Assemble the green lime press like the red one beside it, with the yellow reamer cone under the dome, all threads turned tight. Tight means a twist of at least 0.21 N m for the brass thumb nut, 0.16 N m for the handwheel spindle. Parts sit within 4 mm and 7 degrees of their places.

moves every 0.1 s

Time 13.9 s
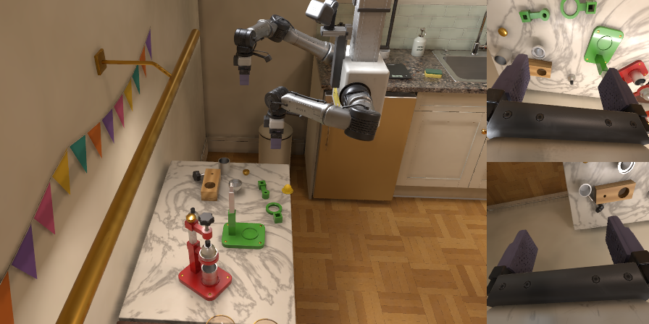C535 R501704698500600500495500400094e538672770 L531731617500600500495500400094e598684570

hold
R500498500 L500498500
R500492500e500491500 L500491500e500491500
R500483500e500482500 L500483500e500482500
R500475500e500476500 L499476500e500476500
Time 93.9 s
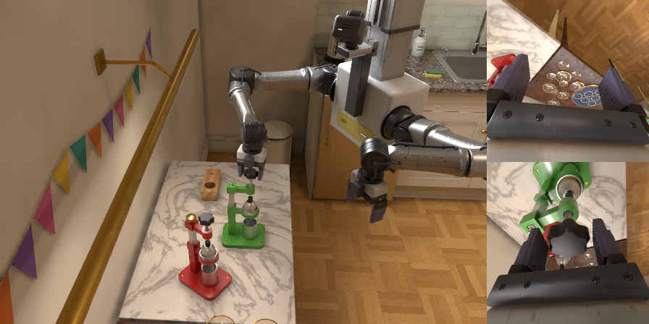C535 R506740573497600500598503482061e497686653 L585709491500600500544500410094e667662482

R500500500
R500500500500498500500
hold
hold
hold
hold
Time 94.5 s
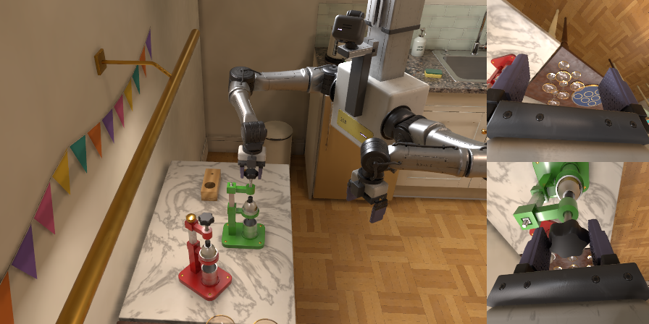C535 R506740573497600500600503495051e497686653 L585709491500600500544500410094e667662482

R499500500499524500494e500497501
R499500500499549500500
R499500500498561500500
R499500500498562500500
R500500501498562500500e500497501
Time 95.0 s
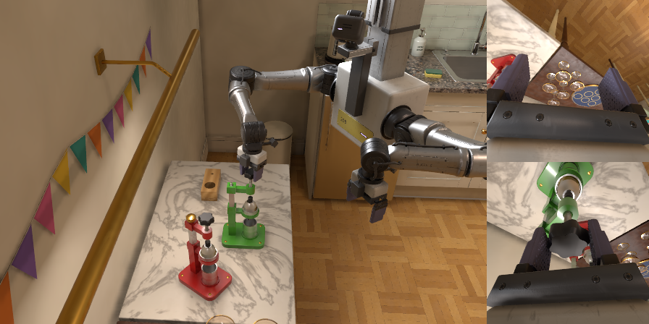C535 R506740573497600500568502427051e497686653 L585709491500600500544500410094e667662482

R500500500498562500500
R500500500498562500500
R500500500498562500500e501495498
R500500500498562500500
R500500500498562501500
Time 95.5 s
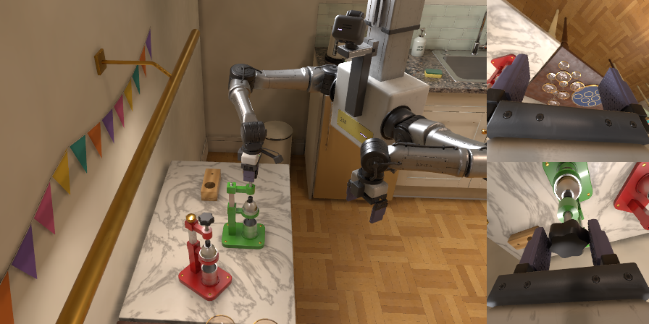C535 R506741573497600500475500403051e498683653 L585709491500600500544500410094e667662482

R500500500498562501500
R499500500498562500500
R499500500498562500500
R500500500498562501500
R500501500498562501500e501493499
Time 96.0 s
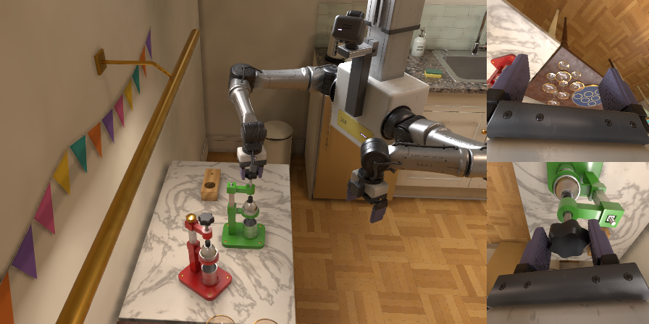C535 R506741573497600500401497490051e498683653 L585709491500600500544500410094e667662482

R499500500498562501500
R499500500498562501500
R499500500498562501500
R499500500498562501500
R499500500499562501500
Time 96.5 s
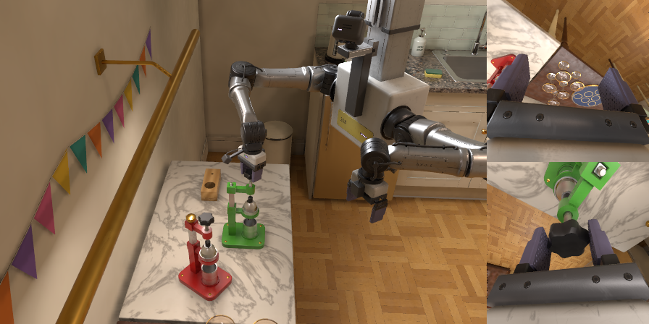C535 R506741573498600500446499584051e498681653 L585709491500600500544500410094e667662482

R499500500499562501500
R499500500498562501500e501494499
R499500500498562501500
R499500500498562500500
R499500500498562500500
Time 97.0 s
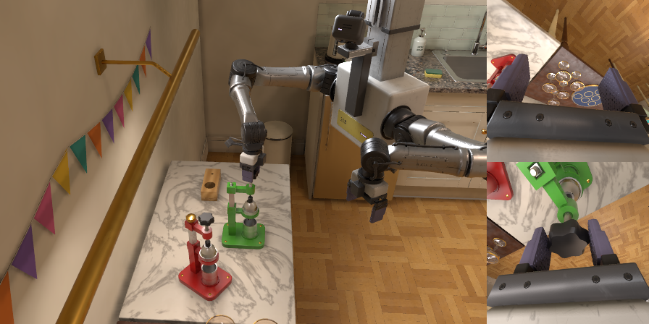C535 R506741573497600500551502586051e498679652 L585709491500600500544500410094e667662482

R499500500498558500510e502492497
R499500500499538500500
hold
hold
R501500500500496500500
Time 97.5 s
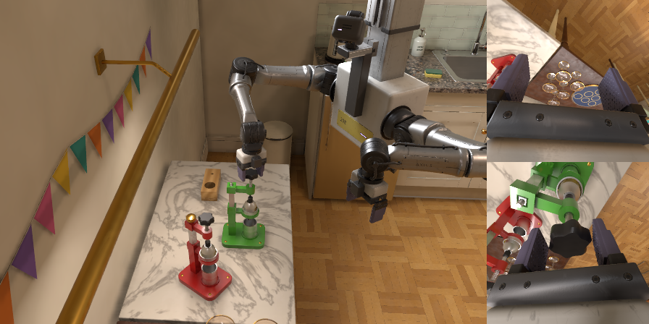C535 R506741573497600500589502546061e499677652 L585709491500600500544500410094e667662482

R501500500501475500500
R500500500502453500500
R500501500502441500500
R500501500502438500500
R500500500502438500500
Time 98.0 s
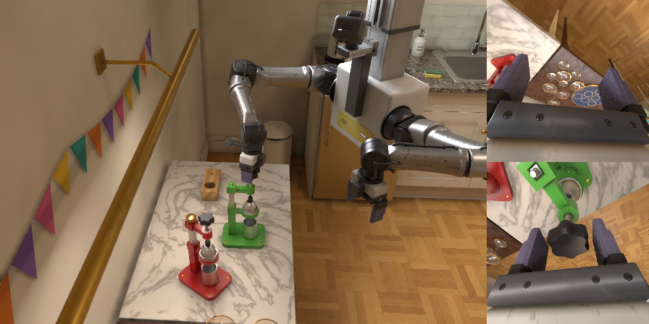C535 R506741573497600500532501595061e498679652 L585709491500600500544500410094e667662482

R500500500502438500500
R500500500502438500500e499503502
R500500500502438500500
R500500500502438500500
R500500500502438499500
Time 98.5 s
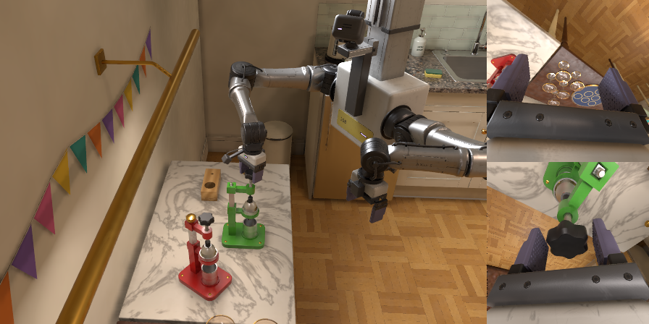C535 R506741573496600500429497571061e498681653 L585709491500600500544500410094e667662482

R500500500502438499500e500501500
R500500500502438500500
R500500500502438500500
R500500500502438500500
R499500500502438500500
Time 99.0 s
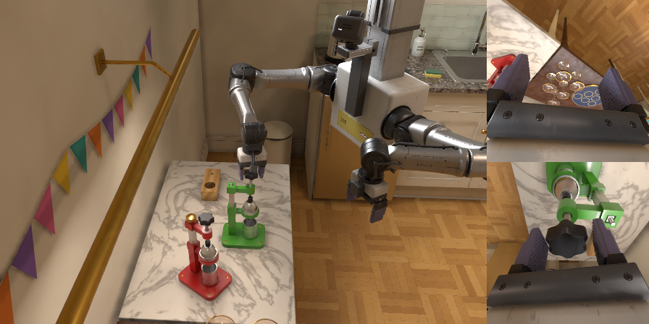C535 R506741573497600501402497479061e498683653 L585709491500600500544500410094e667662482

R500500500502438499500
R500500500502438499500
R500500500502439500500e500500500
R500500500502438500500
R500500500502438500500
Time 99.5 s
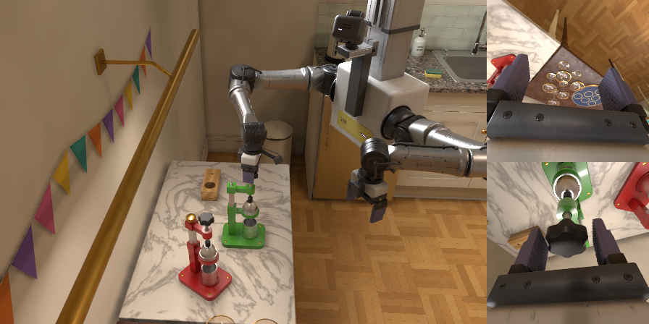C535 R506741573497600500486500401061e498684653 L585709491500600500544500410094e667662482

R500500500502438500500
R500500500502438500500
R500500500502438500500
R500500500502438500500e500500500
R500500500502438500500
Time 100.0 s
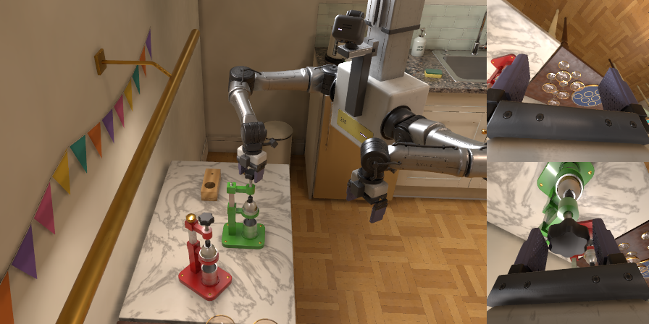C535 R506741573496600500582503444061e497686653 L585709491500600500544500410094e667662482

R500500500502443500486
R500500500502463500500
R500500500501485500500
hold
hold
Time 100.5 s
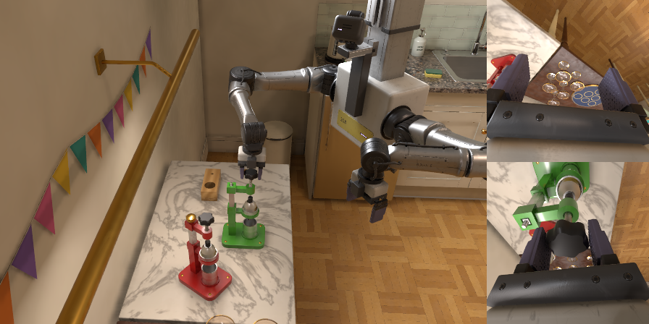C535 R506741573497600500600503496051e497686653 L585709491500600500544500410094e667662482

hold
hold
R499500500500500500495
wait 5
R500500500499525500500
R500500500498550500500
R500500500498561500500e500497501
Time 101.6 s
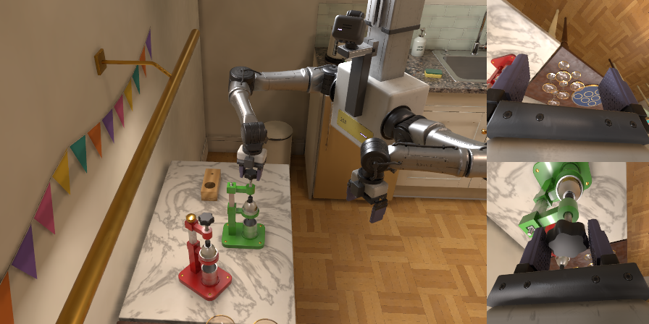C535 R506741573497600500593503462051e497686653 L585709491500600500544500410094e667662482

R500500500498561500500
R500500500498562500500
R500500500498563500500e500498501
R500500500498562500500
R500500500498562500500
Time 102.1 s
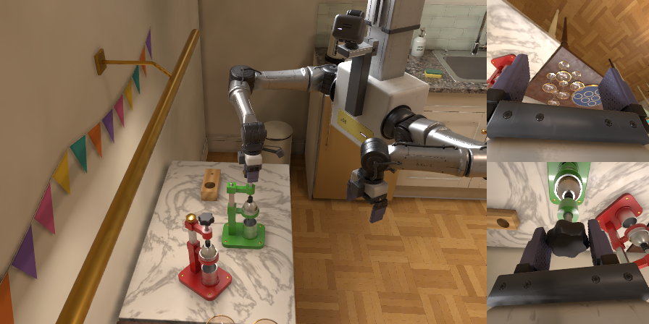C535 R506741573497600500509501400051e498685653 L585709491500600500544500410094e667662482

R500500500498562501500e501495499
R500500499498562501500
R500500499498562501500
R500500499497562500500
R500500499497562501500
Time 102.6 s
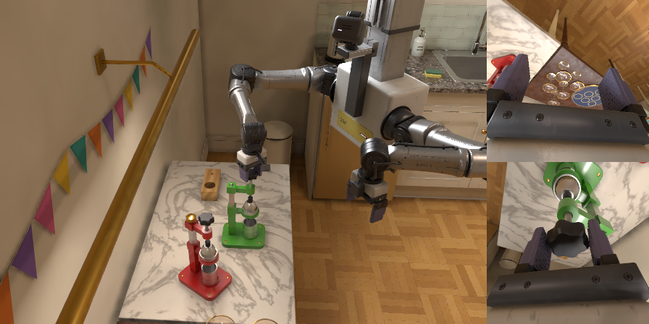C535 R506741573497600501415498448051e498684653 L585709491500600500544500410094e667663482

R500500499498562501500
R499500499498562501500e501493498
R499500499498562501500
R499500500498562501500
R499500500498562501500
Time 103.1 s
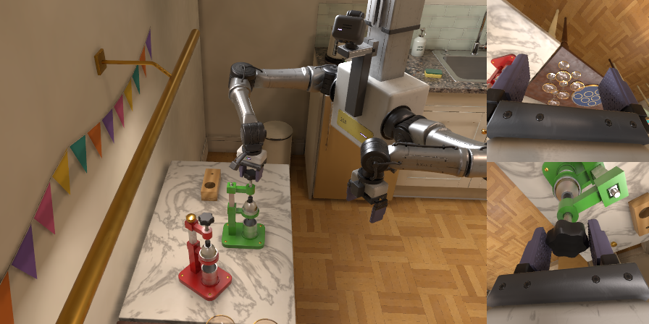C535 R506741573498600501410498543051e498682653 L585709491500600500544500410094e667662482

R499500500498562501500
R499500500498562501500
R499500500499562501500
R499500500499562501500e501494499
R499500501498562501500
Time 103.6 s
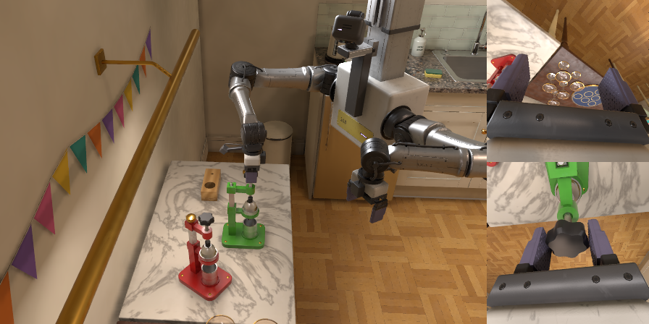C535 R506742573497600500499500600051e498680652 L585709491500600500544500410094e667662482

R499500501498562501500
R499500501498562500500e501494499
R499500500498558500510
R499500500499538500500
hold
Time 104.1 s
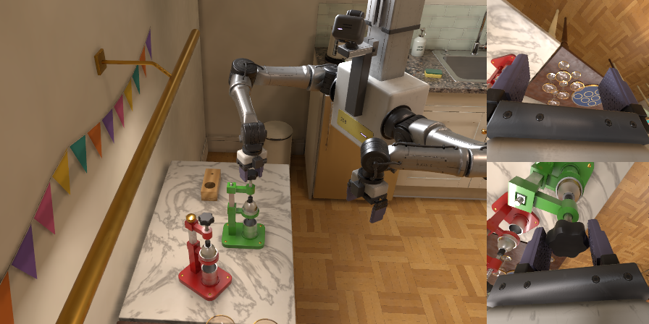C535 R506742573497600500588503548051e499678652 L585709491500600500544500410094e667662482

hold
hold
hold
R501500500500496500500
R500500500501476500500
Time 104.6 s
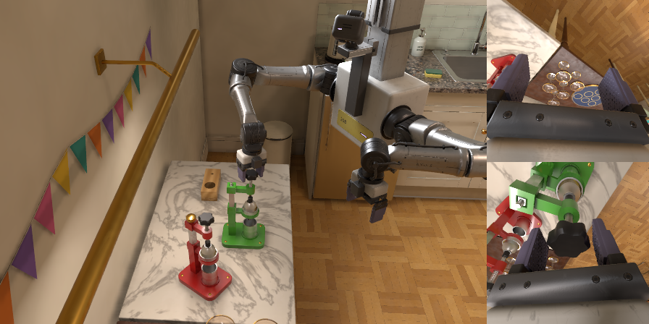C535 R506742573497600500588503547061e499678652 L585709491500600500544500410094e667662482

R500500500502453500500
R500500500502441500500
R500500500502438500500
R500501500502438500500
R500501500502438500500e500502499
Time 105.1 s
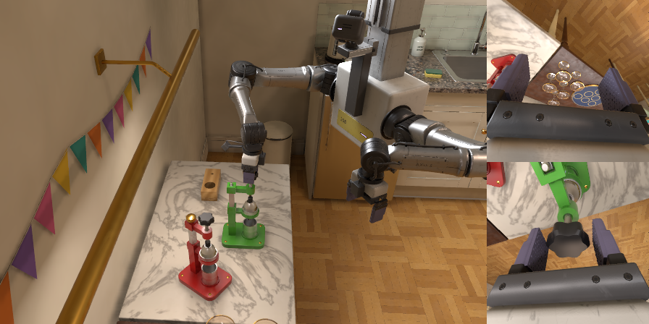C535 R506742573497600500510500599061e498681652 L585709491500600500544500410094e667662482

R500500500502438499500
R500499500502438499500
R500500500502438500500
R500500500502438500500
R500500500502438500500
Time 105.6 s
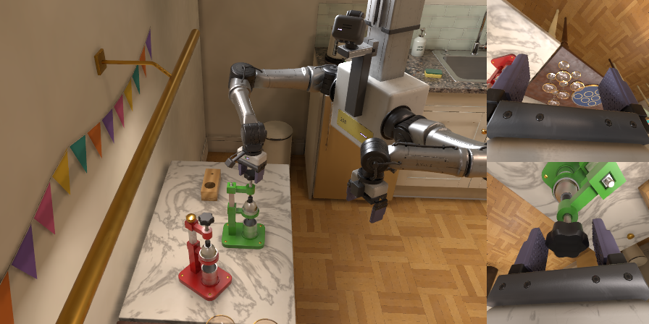C535 R506742573497600501415497553061e498682653 L585709491500600500544500410094e667662482

R500500500502438500500e500500500
R500501500502438500500
R500500500502438499500
R500500500502438499500
R500500500502438500500
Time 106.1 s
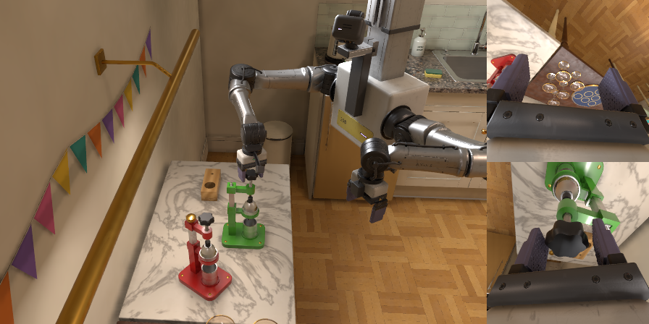C535 R506742573497600501415498448061e498684653 L585709491500600500544500410094e667662482

R500500500502438500500
R500500500502438500500
R500500500502438500500e500500500
R500500500502438500500
R500500500502439499500
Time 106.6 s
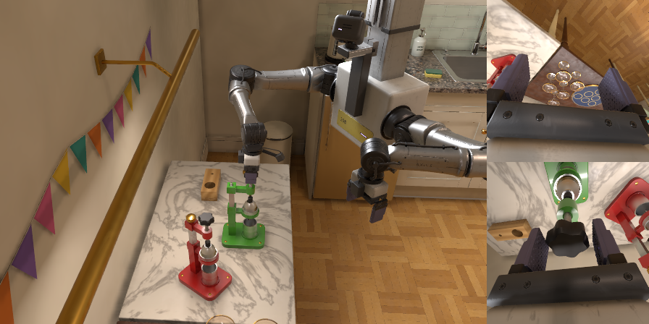C535 R506742573496600500497500400061e498685653 L585709491500600500544500410094e667662482

R500500500502439499500
R500500500502438500500
R500500500502438500500
R500500500502438500500e500499501
R500500500502442500486
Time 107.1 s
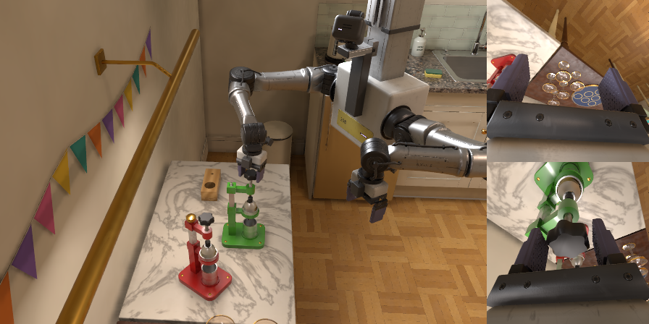C535 R506742573497600500593503462061e497686653 L585709491500600500544500410094e667662482

R500499500501462500500
hold
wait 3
R499500500500500500495
hold
hold
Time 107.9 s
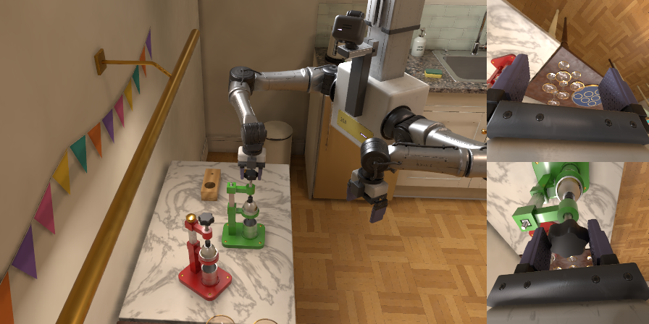C535 R506742573497600500600503495051e497686653 L585709491500600500544500410094e667662482

R499501500500525500500
R499501500499549500500
R499501500498561500500
R499501500498562501500e500497501
R499501500498563501500
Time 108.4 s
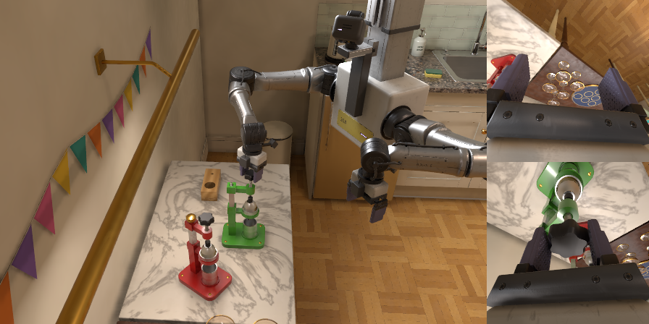C535 R506742573497600500569502427050e497686653 L585709491500600500544500410094e667662482

R499501500498563500500
R499501500498563500500e500498501
R499501500498563500500
R499501500498563501500
R499501500498562501500
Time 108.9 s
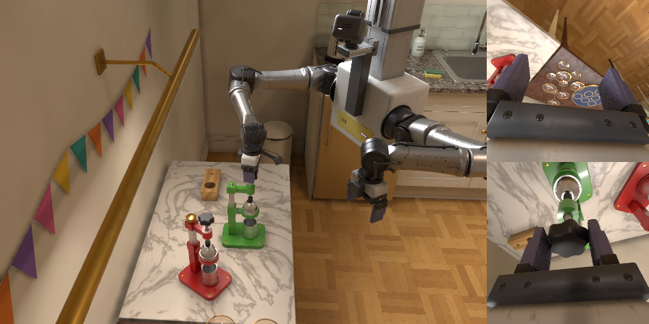C535 R506742573497600500465499406050e498685653 L585709491500600500544500410094e667662482

R499501501498562501500e501495499
R499501501498562500500
R500501500498563500500
R499501500498562501500
R499501500498562501500
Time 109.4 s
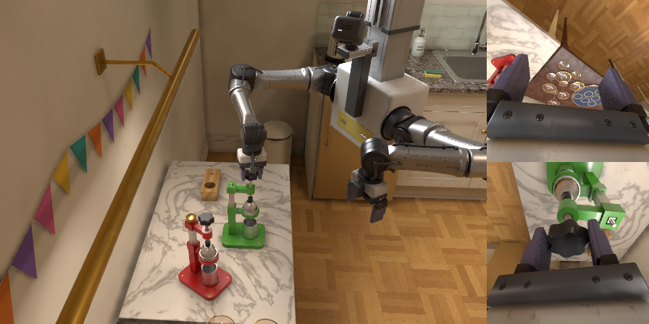C535 R506742573497600501401497489050e498683653 L585709491500600500544500410094e667663482

R499501500498562501500
R499501500498562501500
R499501500498562501500e501493499
R499501500498562501500
R499501500498562501500
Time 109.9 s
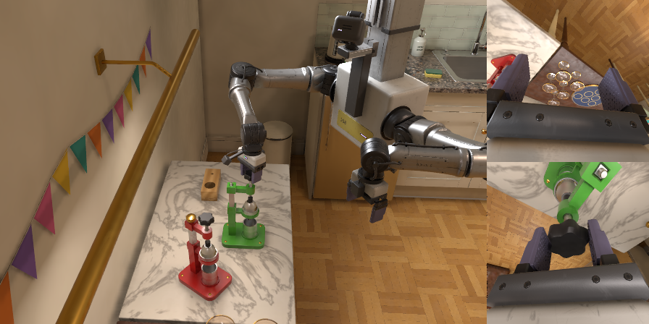C535 R506742573497600500446499584050e498681653 L585709491500600500544500410094e667663482

R499501501498562501500
R500501501499562500500
R500501500498562500500
R499501500498562500500
R499500500498562500500
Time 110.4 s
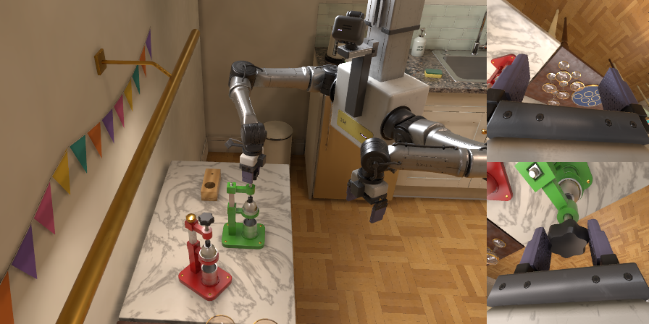C535 R506742573497600500551501586050e498680652 L585709491500600500544500410094e667663482

R499500500498558500511e501493498
R499500500499537501500
R499500500500515501500
R499500500500503500500
hold
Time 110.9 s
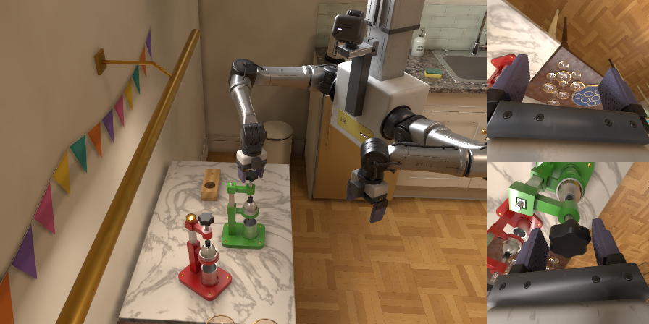C535 R506742573497600500589503545061e499678652 L585709491500600500544500410094e667662482

hold
R501500500500495500500
R501500500501475500500
R500500500501453500500
R500500500502441500500
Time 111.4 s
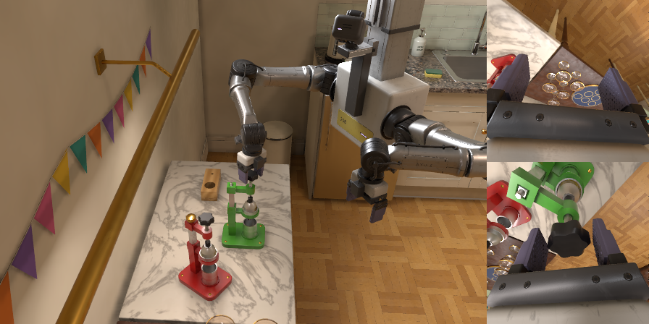C535 R506742573497600500569502572061e498679652 L585709491500600500544500410094e667662482

R500500500502438500500
R500500500502438500500
R500500500502438500500
R500500500502438500500e500501500
R500501500502438500500
